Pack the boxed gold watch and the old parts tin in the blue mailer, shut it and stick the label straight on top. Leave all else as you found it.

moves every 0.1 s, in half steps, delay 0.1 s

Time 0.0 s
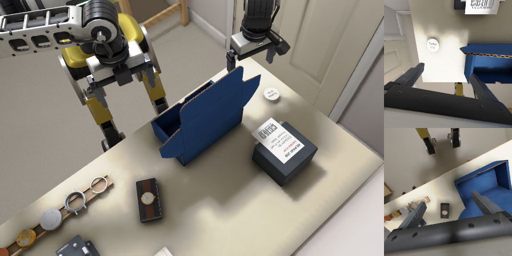C559 R450653365500600500590500545110e378600357 L526673397500600500411500455110e527599467

hold
B499500506
B497500520
B494500538
L502500504 B491500552
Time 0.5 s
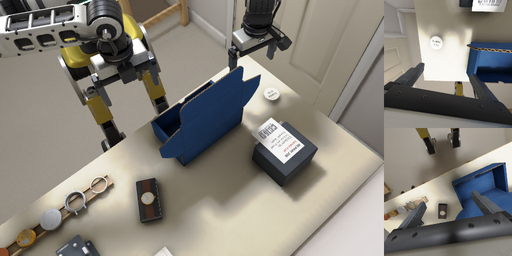C559 R452653366500600500588500547110e380600357 L527673401500600500412500453110e527599471

R503500503 B491499557
B492499553
B493500541
R499500499 B496500523
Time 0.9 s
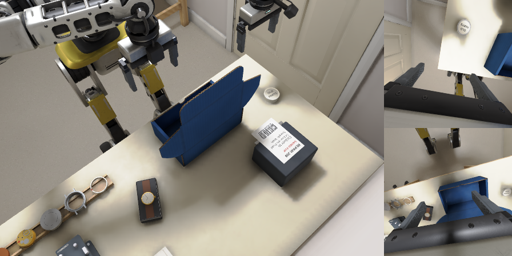C559 R465653379500600500579500562110e395600357 L533673427500600500421500438110e521599493

hold
R497500497 L499500496
hold
R500500500
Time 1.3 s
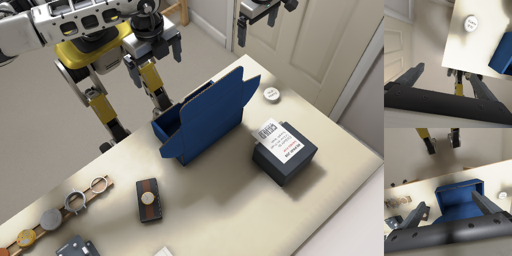C559 R466653381500600500577500564110e398600358 L533673430500600500423500436110e519599498

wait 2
R500500500
R500498500 L500498500
Re500508503 Le497510503
R500500500e500514506 L500500500e495516504
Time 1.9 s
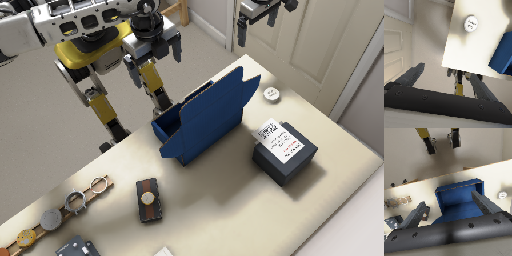C559 R466653381500600500577500564110e398600357 L534673430500600500423500436110e519599498

Re500514506 Le495516504
L500500500
L500500500
hold
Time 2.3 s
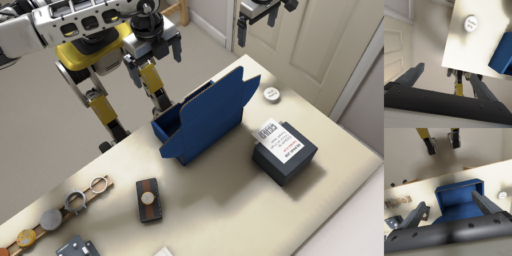C559 R466653381500600500577500564110e398602358 L533673430500600500423500436110e518602499

R500502500
hold
R500500500500500500470 L500500500500500500460
R504498492494490492500 L506502500501510492500
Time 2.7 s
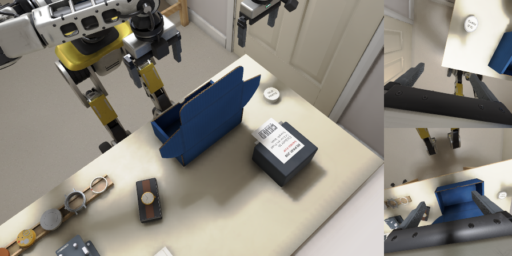C559 R467653381500600500577500564110e398602358 L534673430500600500423500436108e518602499

R506496479486476483500 L513504503502522480500
R510492463471456469500 L524504503502542465500
R519488448458438457500 L534504503504562449500
R522482439448428450500e419510469 L535502502506574442500
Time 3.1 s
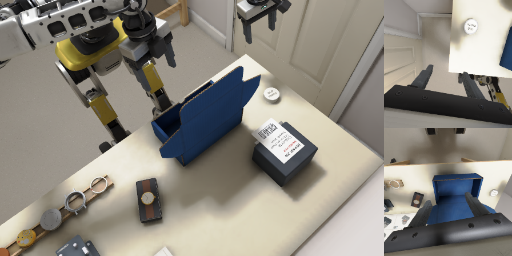C559 R469652375519597486559500581080e393602356 L538674431520598499412517457070e517601500

R523476437441422448500e408522468 L536500499509582443500
R521472441435424450500e405536468 L533498496512588443500
R519472445430428454500e407550471 L528498492513590444500
R514472449427434457500e413556477 L522496489515592446500
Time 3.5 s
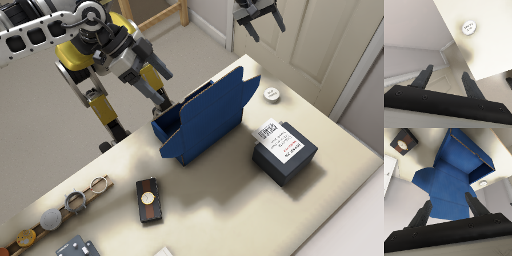C559 R473646362565570471511529595080e374607349 L545674430554582480420557517070e516601506

R511472454426440458500 L515494487516592445500
R506476461424446462500 L508492485518592443500
R502480462420452468500 L503494482516592442500e479534562
R499482464414454473500 L496494483514590442500
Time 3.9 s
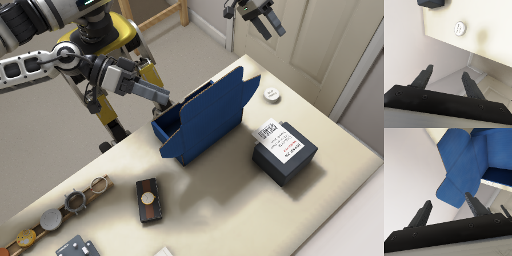C559 R475641352592531478489577563080e356620345 L548673427559561447479575563070e515611521

R494488465408456475500 L490494488512586443500
R490494469402456480500 L485494492511584444500
R487504472398458484500 L483496496511584444500
R487514475394458489500 L479500497508584441500
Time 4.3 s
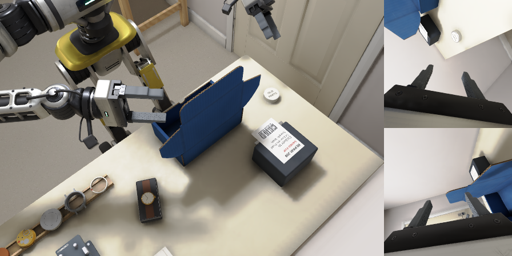C559 R474639345600508495492600503080e347631345 L546671424541547421545565562070e509614531

R485526476394458495500 L476502494503586438500
R484536477395456499500 L478506487499584433500
R484548477396452504500 L479510481496582430500
R482556479399448507500 L482514473492582426500
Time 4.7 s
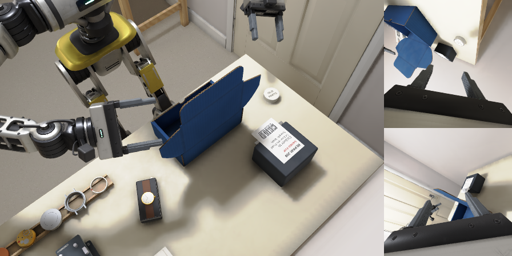C559 R470646339596514525511563423080e347637345 L540672422500537407597521509070e510628536

R481562477401444510500 L487516469488580424500
R479568476404440513500 L489520465488578424500
R477570472408438518500 L492524462491576421500
R476572471410434523500e561468495 L496528461497574419500
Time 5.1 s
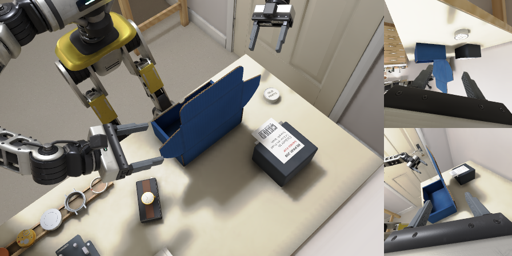C559 R465660334578547541547500412080e356637343 L538676415467540415580464452070e518646526

R476572468414430528500 L501528460503574419500
R475568464419426531500 L505528462511574420500
R475568458424424537500 L509530464520574421500
R477560457431424542500 L513528466529574423500
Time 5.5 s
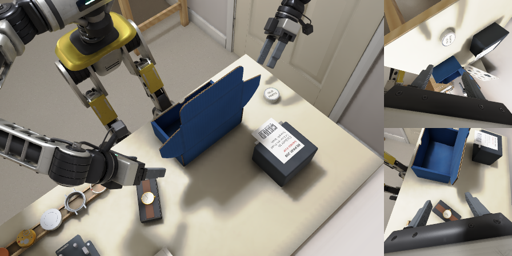C559 R461673327547581534583472452080e371631342 L538681408456563436520437425070e526658504

R479554460438428544500 L515524469536572425500
R483540467454444536500 L517518473541568431500
R489526478471462527500 L518512477542562438500
R495514488484480516500e525492508 L517506483535546452500
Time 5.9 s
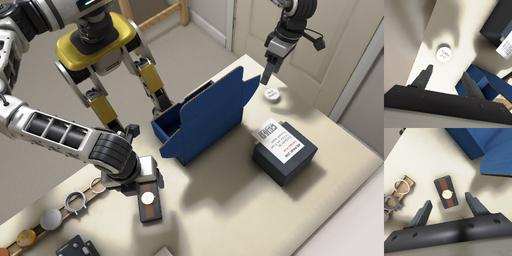C559 R456685318505600505599495514080e386627344 L542686400480596482441474424070e529653478

Re511492504 L512504490524530469500
L506504495513516484500
L502504499506506492500
R500500500 L500502500502502496500
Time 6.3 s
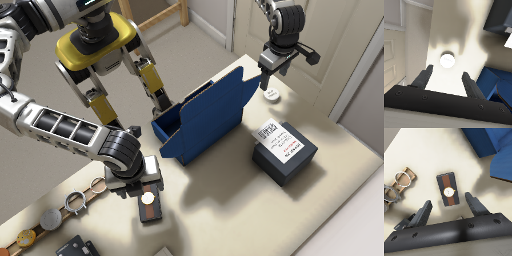C559 R455687317500600500598500520080e389626345 L544687398498600499423498436070e527649466

hold
L500500500
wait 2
R500508500 L500506500
R500516500 L502516499
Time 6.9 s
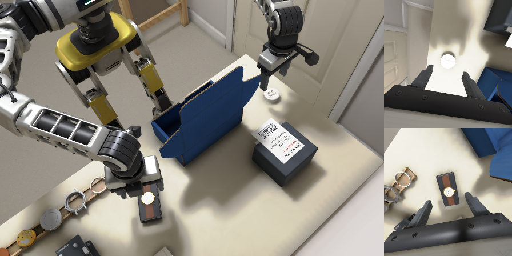C559 R455687317500600500598500520080e389626345 L544687398500600500423500436070e527648466

R502528499 L503528497
R504538499 L505538496
R504546499 L504546499
R502548499 L504548499
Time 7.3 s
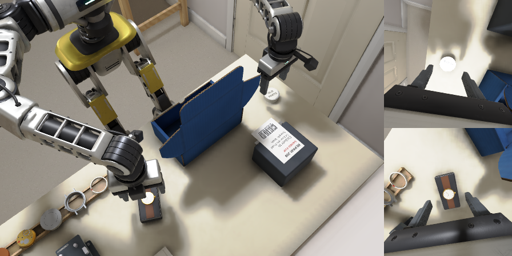C559 R455691317500600500598500520080e390629345 L544692397500600500423500436070e527651466

R500544500 L502544499
R500536500 L500536500
R500526500 L500526500
R500518500 L500518500
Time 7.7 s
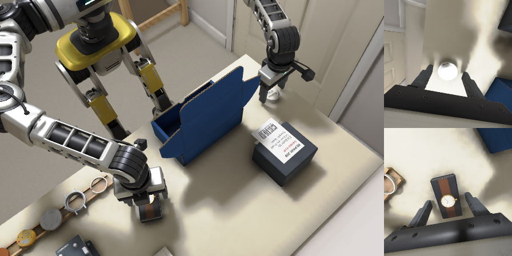C559 R456702316500600500598500520080e391633345 L545702397500600500423500436070e526654466

L500508500
R500502500 L500502500
hold
L500500500
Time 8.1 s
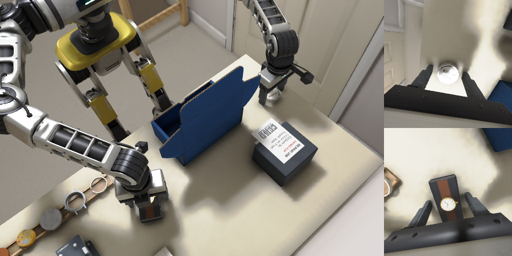C559 R456704316500600500598500520080e391635344 L545705397500600500423500436070e526655467

R500500500500500500460 L500500500500500500460
R500500500500500500460 L500500500500500500460
R500500500500500500460 L500500500500500500460
R500500500500500500490 L500500500500500500490
R500498500500500500490 L500500500500500500490
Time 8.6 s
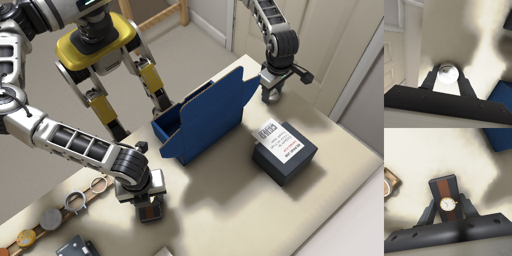C559 R456704316500600500598500520055e391635344 L545705397500600500423500436045e526655467

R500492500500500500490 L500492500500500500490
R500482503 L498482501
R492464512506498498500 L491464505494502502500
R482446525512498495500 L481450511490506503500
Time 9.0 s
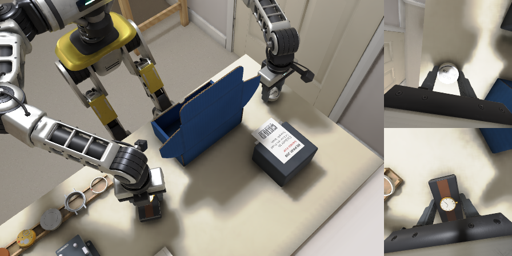C559 R456702317500600501598500520055e391634344 L544702397500600499423500437045e526655467

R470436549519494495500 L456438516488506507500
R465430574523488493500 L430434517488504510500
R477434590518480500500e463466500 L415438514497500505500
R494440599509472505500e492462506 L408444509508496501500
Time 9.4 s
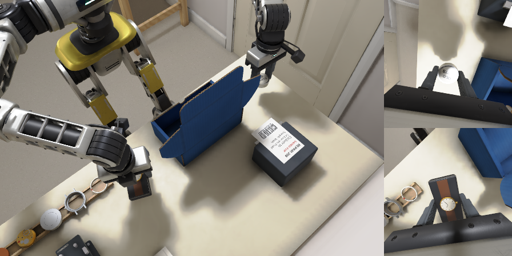C559 R449687329504599514596492526055e380628343 L533689401495599491421490440045e528652475

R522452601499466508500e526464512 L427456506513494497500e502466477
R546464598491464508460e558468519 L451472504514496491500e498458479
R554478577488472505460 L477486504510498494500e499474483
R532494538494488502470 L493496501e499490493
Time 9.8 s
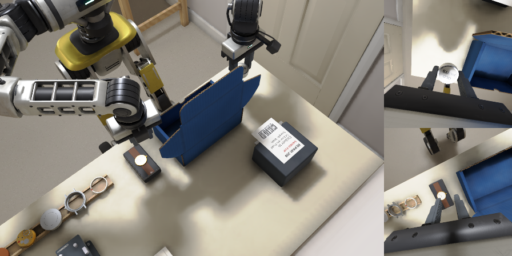C559 R456678351496599511587498549015e384620345 L519680402500600499423499437045e529646472

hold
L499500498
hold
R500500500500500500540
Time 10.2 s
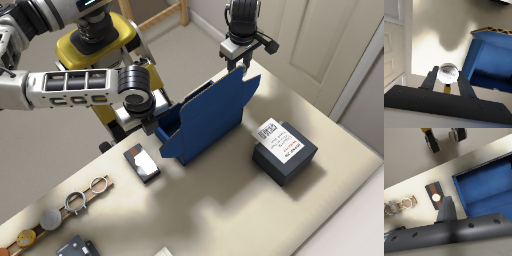C559 R458677353495599510586500551000e389619347 L519680402500600500423500436045e528644471

R496502495499498498540
R491506489496496498540
R482512481495494497540
R473518471493492495538
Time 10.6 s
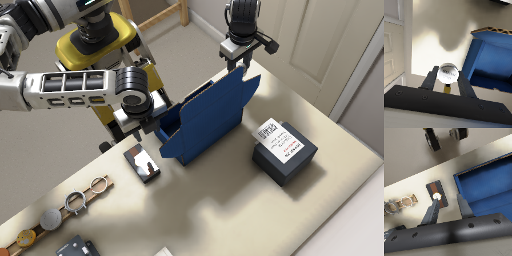C559 R457678352496600508585500553057e388619347 L519680402500600500423500436045e528644471

R468526465492490494500
R469532463491490495500
R476542471492492496500
R483552483496496498500
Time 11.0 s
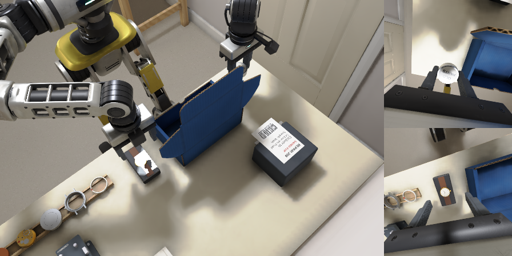C559 R451683345499600502581500558080e380622344 L519680402500600500423500436045e528644471

R494556492499498498500
R497556497
R500552500
R500546500e507512499
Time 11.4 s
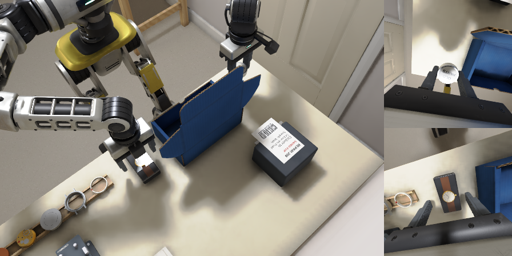C559 R449697343500600500580500560080e378627343 L519680402500600500423500436045e528644471

R500536500
R500522500
R500512500
hold
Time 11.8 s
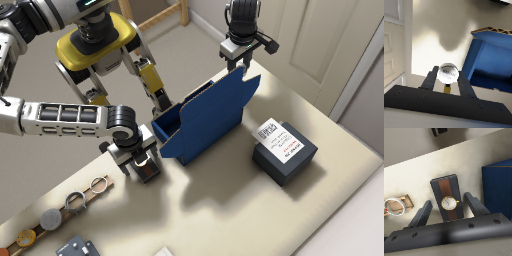C559 R449703343500600500580500560080e379630343 L519680402500600500423500436045e528645471

hold
R500500500500500500460
R500500500500500500460
R500500500500500500460
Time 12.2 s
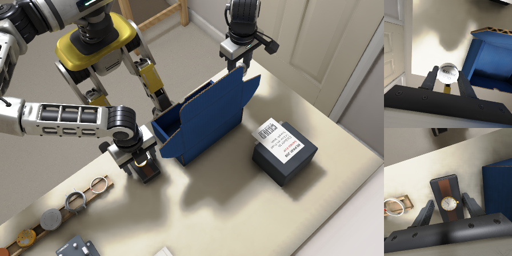C559 R449704343500600500580500560056e379630343 L519680402500600500423500436045e528645471

R500500500500500500490
R500500500500500500490
R500496500500500500490
R500488500
R501468502498500501500
R502448506497502503500
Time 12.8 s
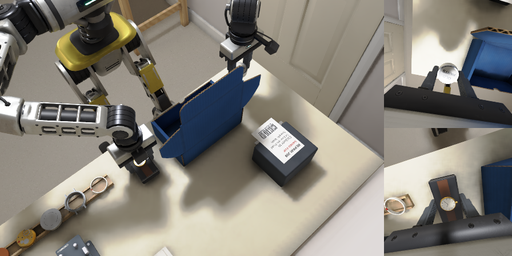C559 R449702343500600500580500560055e379630343 L519680402500600500423500436045e528645471

R507428515497502505500
R515414524496500508500
R531416537495498509500
R548430551495496507500
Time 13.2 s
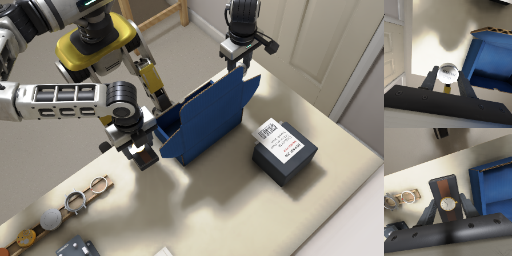C559 R451686347496600497580505560055e381623344 L519680402500600500423500436045e528645471

R564452561500496503500e569468529
R580472564503494497500
R586492559503494495500
R585506551505496493500
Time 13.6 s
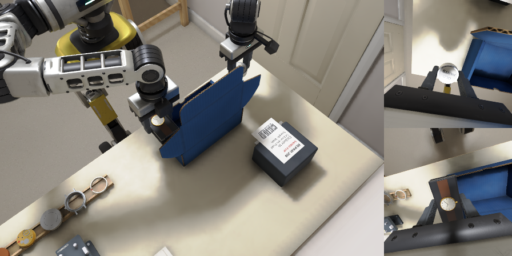C559 R467676360495600497578506563055e396616350 L519680402500600500423500436045e528644471

R571512537505498491500
R551512523504500492500
R527508511
R511502504
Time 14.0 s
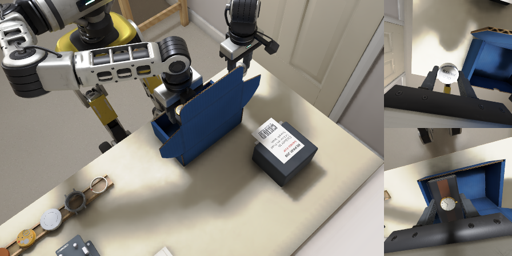C559 R480679367499600500577501563055e409620356 L519680402500600500423500436045e528644471

R503500500
hold
hold
R502504499
R502510496
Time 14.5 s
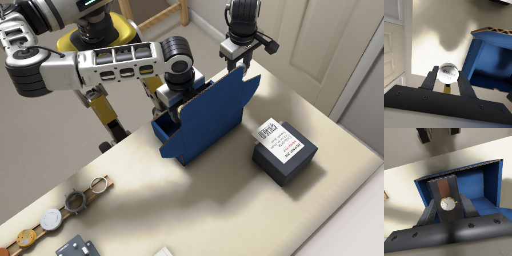C559 R481679367500600500577500563055e410620356 L519680402500600500423500436045e528644471

R505520493
R508534491
R506546492
R505554493
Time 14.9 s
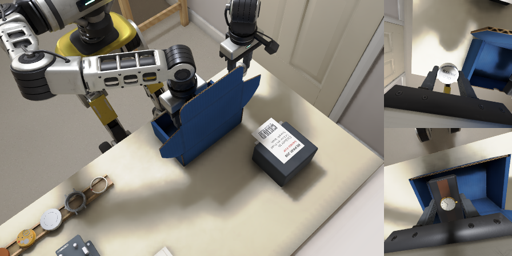C559 R482685365499600500577500563055e411623356 L519680402500600500423500436045e528644471

R503558497
R502558499
R500550500
R500540500e503514500
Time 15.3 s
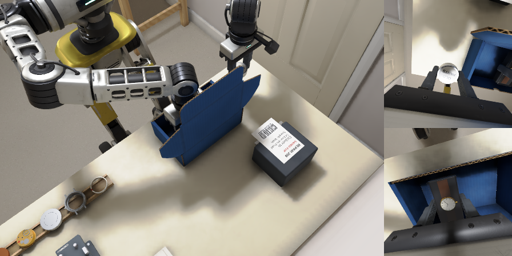C559 R483698365499600500577500563055e413629356 L519680402500600500423500436045e528644471

R500528500
R500514500
R500506500500502500500
hold
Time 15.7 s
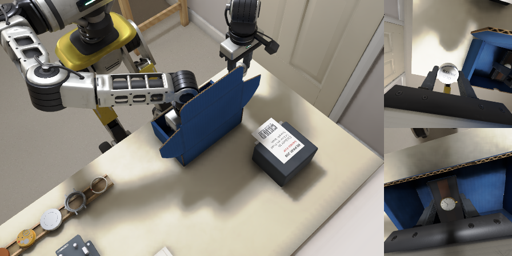C559 R483703365500600500577500563055e413632356 L519680402500600500423500436045e528644471

hold
R500500500500500500512
hold
hold
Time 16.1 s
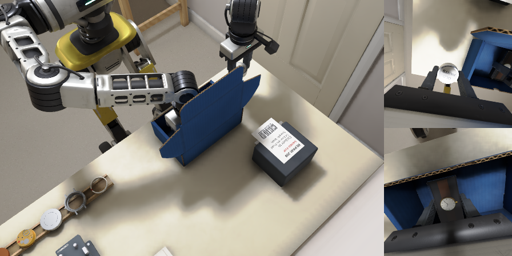C559 R483703365500600500578500563056e413632356 L519680402500600500423500436045e528644471

hold
R498498501
R498486501
R498472501
R497452503
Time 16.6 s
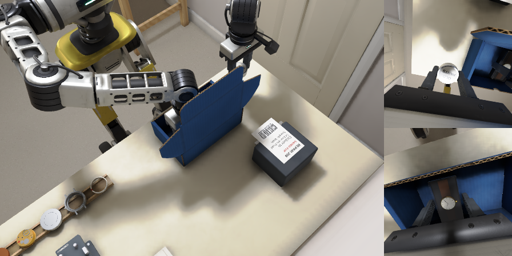C559 R483701365500600500578500563067e413631356 L519680402500600500423500436045e528644471

R493434504500502500500
R486418499500508497500
R475414492502516496500
R462410483503530495500 L495500497
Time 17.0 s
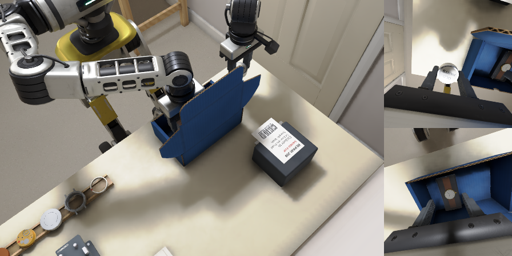C559 R480686365501600500580499559067e410624355 L519680402500600500423500436045e528644471

R451412473505544491500e431450480 L487500490e498488491
R448416463509552489500 L474500478e496478480
R450424456514556491500 L462498467e493480467
R459436451515560493500 L452500459
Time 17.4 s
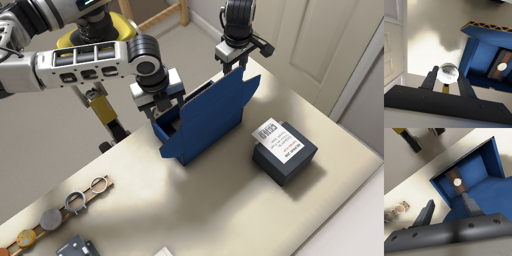C559 R470667358509600503595490529067e395614351 L515680399500600500423500436045e528642469

R465444449518560493500 L446500454
R475454448520560493500e471496493 L442498452e480480449
R485468448522558495500e472500495 L443500454
R495482447525556495500e484504493 L449500454
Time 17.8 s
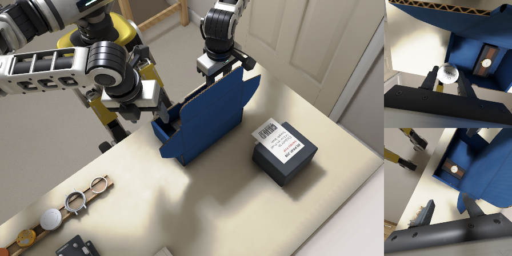C559 R463656349517598510598485487067e383612349 L504680390500600501423500436045e524639458

R504492449527556495500 L454500461
R510504450529556497500 L466500471
R512508456530552498500 L477500482
R513512466527544498500 L489500491
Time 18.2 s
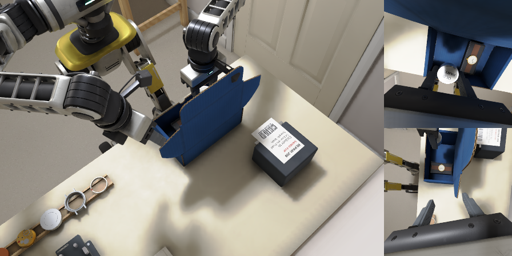C559 R464654337527594521583489445067e381614347 L494680382500600501423500436045e520638448

R513514476521534498500
R511514485514522498500
R508510494507510499500
hold
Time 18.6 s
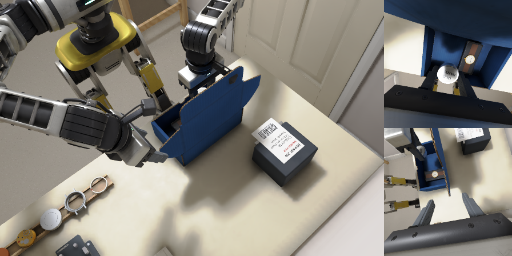C559 R466657331534589529564500423067e383618346 L493680381500600500423500436045e519637447

R500502500
hold
hold
L503506497
L506514495
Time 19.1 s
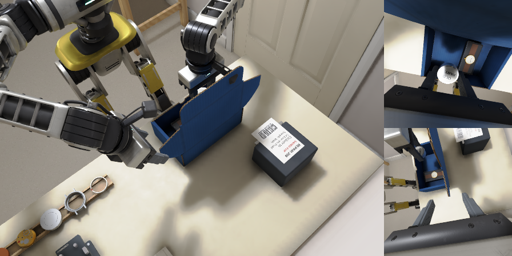C559 R466657331535589529564500423067e383619346 L493680381500600500423500436045e519638447

L506528492
L508538491
L506550492
L505556493
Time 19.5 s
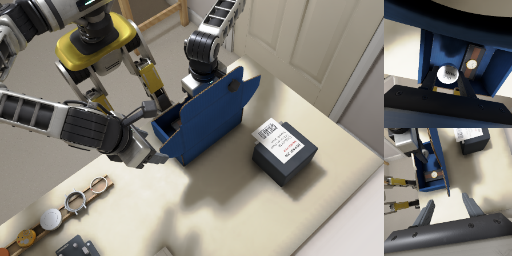C559 R466657331535589529564500423067e383619346 L495686379500600500423500436045e518640446

L503558497
L500556500499500498500
L500548500
L500536500
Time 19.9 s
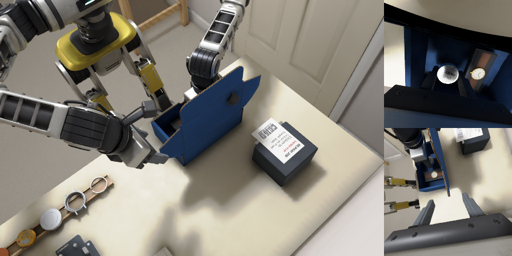C559 R466657331535589529564500423067e383619346 L495700378500600500423500437045e518646446

L500522500
L500512500
hold
hold
